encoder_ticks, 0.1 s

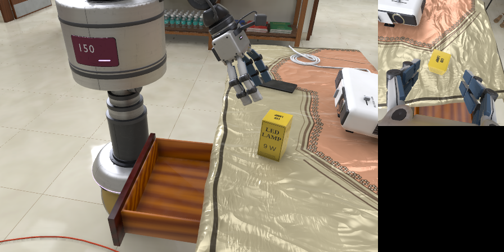R joints -58 49 116 -38 -21 -160, 273 493 898, 9 56 -82, 98 -21 -4, 95. Torso joints 129. Camera 975 478 1237, -81 -18 -55, -22 98 -1
1391,2608,3363,1613,1806,232,95,129

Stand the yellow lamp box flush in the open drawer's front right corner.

1388,2645,3361,1664,1738,129,95,129
